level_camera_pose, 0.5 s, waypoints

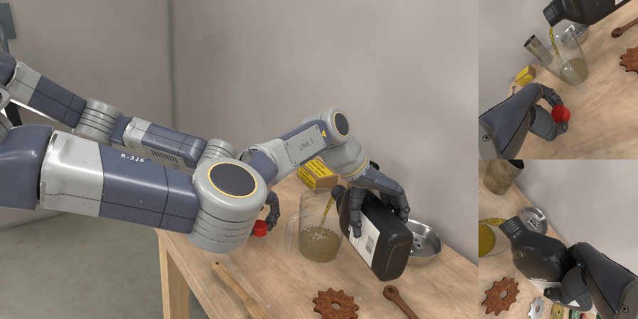R 286 528 683, 12 94 -32, 92 2 39, 49, tips 19 8 125, 20 73 126, 3 72 126, -13 71 121, -27 69 109. L 73 650 828, -1 100 0, -83 -1 -56, 31, tips 15 -23 124, 24 -69 125, 7 -69 125, -10 -43 56, -22 -41 51. Camera 1599, 2 49 87, 100 -4 0
R572632421512594468592502539049t500500500i500500500m500500500r500500500l500500500 L518663457499600500417499444031t500500500i500500500m500500500r500500500l500500500

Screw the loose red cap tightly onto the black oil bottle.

R571631421513592464592502539034t501547487i500471491m501486496r500498500l500499500 L518662457499600500417499444015t504464486i497520493m499518493l501501501
